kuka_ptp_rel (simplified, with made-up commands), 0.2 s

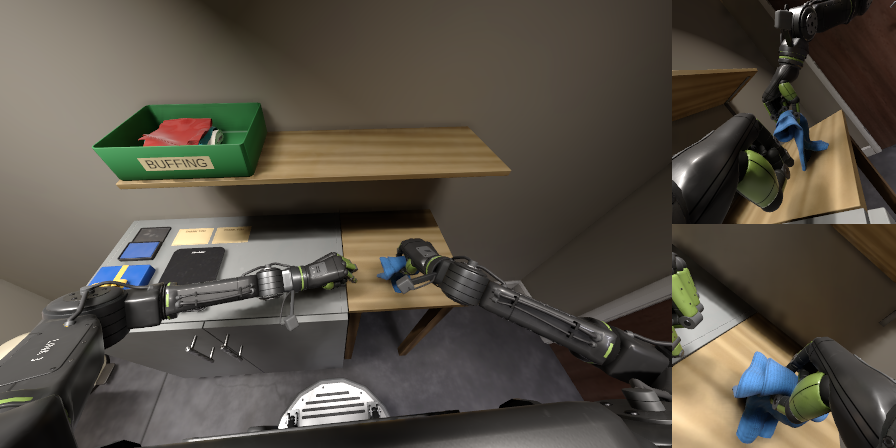R joints 13 60 -43 130 9 -57 63, 423 -215 899, 24 9 -97, 96 10 25, 5, tips 15 31 124, 16 57 125, 7 45 63, -10 43 56, -22 42 51. L joints 53 34 -96 98 25 11 27, 394 -77 878, 16 -65 -74, -16 73 -67, 0, tips 21 -44 80, 18 -48 124, 6 -43 74, -10 -40 66, -22 -38 60. Torso joints 474. Base. Camera 101 -7 1441, 67 -5 -74, -8 -100 0

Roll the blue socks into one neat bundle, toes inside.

R: PTP_REL {A1 2.26, A2 -0.43, A3 0.25, A4 0.13, A5 2.36, A6 -1.81, A7 -1.31}
R: GRIP(0.0)
